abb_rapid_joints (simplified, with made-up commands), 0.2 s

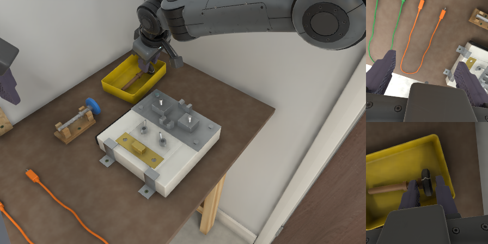R joints 34 8 -7 38 2 -49 0, 665 -341 900, 38 -18 -91, -1 -98 19, 28. L joints 25 -5 -20 90 4 -111 28, 548 89 1122, 10 2 -99, 21 -98 0, 94. Torso joints 651. Camera 188 128 1412, 39 -53 -75, -79 -62 2
T_ROB_R: MoveAbsJ [33.9,7.6,-7.3,38.2,2.0,-49.5,0.4], v10, fine, tool0;
T_ROB_R: g_MoveTo 28.2;
T_ROB_L: MoveAbsJ [25.4,-4.7,-20.4,90.1,4.5,-110.6,28.3], v10, fine, tool0;
T_ROB_L: g_MoveTo 94.0;
Set_torso [651.4];

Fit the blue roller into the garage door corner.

T_ROB_R: MoveAbsJ [31.8,7.7,-6.9,45.0,1.9,-54.2,0.3], v150, fine, tool0;
